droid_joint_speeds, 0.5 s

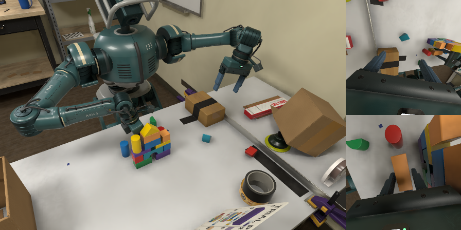R joints 80 49 -87 130 84 -76 -9, 334 -101 58, 0 26 -97, 100 0 0, 43. L joints 101 58 -78 100 115 -100 37, 431 242 242, -6 -30 -95, -17 -94 30, 90. Torso joints 262. Base. Camera 999 -353 744, -67 41 -63, 52 85 0

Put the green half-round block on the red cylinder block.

[0.00, 0.00, 0.00, 0.00, 0.00, 0.00, 0.00, 0.58, 0.00, 0.00, 0.00, 0.00, 0.00, 0.00, -0.01, 0.43, 0.000, 0.000, 0.000, 0.000]
